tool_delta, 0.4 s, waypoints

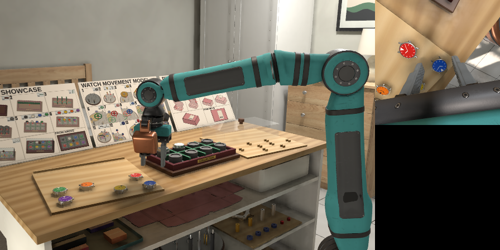R -107 405 1168, -1 100 0, 99 1 -17, 54. Base. Camera 485, 0 23 97, 100 -1 0

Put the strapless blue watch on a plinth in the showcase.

R466496532500500467500 B500500500
